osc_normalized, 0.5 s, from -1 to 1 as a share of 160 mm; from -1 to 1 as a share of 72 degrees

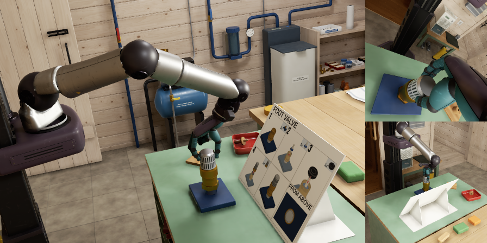R 486 -150 164, 0 -1 -100, -87 49 0, 41, tips 15 17 124, 24 72 125, 6 73 125, -10 43 56, -22 42 51. Camera -13 -1261 805, 33 86 -39, 91 -40 -12

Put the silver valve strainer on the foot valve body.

[0.005, 0.002, 0.003, 0.004, 0.001, -0.168, 0.45, 0.000, 0.000, 0.000, 0.000, 0.000, 0.000, 0.000, 0.000, 0.000, 0.000, 0.000, 0.000, 0.000, 0.000, 0.000]
